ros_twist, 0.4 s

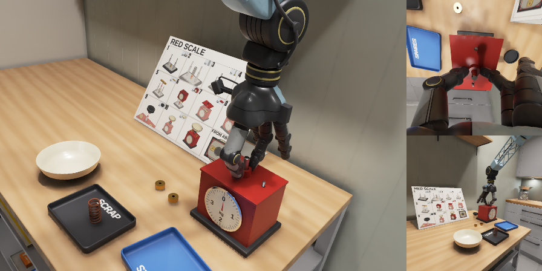R 621 -471 155, 0 0 -100, 92 -40 0, 22, tips 0 -24 175, 30 103 174, 0 22 178, -30 105 172. Camera 72 -541 514, 84 25 -49, 34 -94 9

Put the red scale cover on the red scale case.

twist: {linear: {x: 0.000, y: 0.000, z: 0.000}, angular: {x: 0.00, y: 0.00, z: 0.00}}
gripper: {position: 0.032}
thumb: {thumb_x: 0.000, thumb_y: -0.015, thumb_z: 0.001}
index: {index_x: 0.000, index_y: 0.005, index_z: -0.003}
middle: {middle_x: 0.000, middle_y: 0.013, middle_z: 0.001}
ring: {ring_x: 0.000, ring_y: 0.011, ring_z: -0.006}
